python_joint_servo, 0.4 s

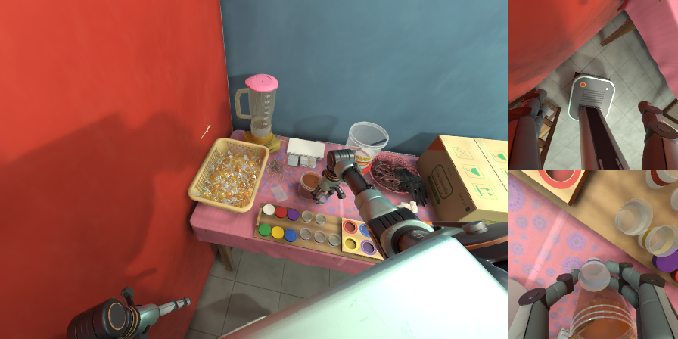R joints 18 27 55 27 -76 -108, 472 -473 56, 0 1 -100, -4 100 1, 33, tips 0 -25 145, 12 25 146, -12 25 146. L joints -29 -5 124 7 -92 98, 272 179 130, 6 -18 -98, 17 -97 19, 126, tips 0 75 145, 12 -74 147, -12 -74 147. Torso joints 858. Base. Camera 122 -29 863, 57 -23 -79, -37 -93 0
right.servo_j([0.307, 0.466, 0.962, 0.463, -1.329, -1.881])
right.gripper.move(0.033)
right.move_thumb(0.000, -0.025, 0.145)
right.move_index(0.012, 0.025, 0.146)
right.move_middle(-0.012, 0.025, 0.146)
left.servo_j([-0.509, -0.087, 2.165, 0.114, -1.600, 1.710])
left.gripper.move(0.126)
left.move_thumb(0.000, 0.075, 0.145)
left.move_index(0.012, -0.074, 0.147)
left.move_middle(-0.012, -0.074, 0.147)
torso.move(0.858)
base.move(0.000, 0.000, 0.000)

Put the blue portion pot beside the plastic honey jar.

right.servo_j([0.365, 0.434, 0.816, 0.432, -1.241, -1.920])
right.gripper.move(0.018)
right.move_thumb(0.000, -0.017, 0.143)
right.move_index(0.012, 0.018, 0.145)
right.move_middle(-0.012, 0.019, 0.145)
